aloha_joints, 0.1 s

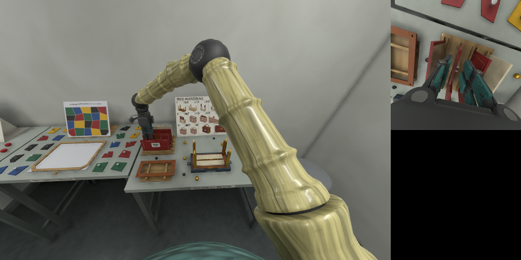R joints 122 -3 35 73 -32 -58 -37, 854 96 123, -2 1 -100, 98 -21 -2, 28. Torso joints 605. Base. Camera 135 -23 649, 78 -21 -59, -26 -97 0
[2.127, -0.057, 0.607, 1.272, -0.550, -1.020, -0.651, 0.25, 0.605, 0.000, 0.000, 0.000]

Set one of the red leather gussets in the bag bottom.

[2.138, -0.060, 0.600, 1.296, -0.572, -0.986, -0.631, 0.24, 0.605, 0.000, 0.000, 0.000]
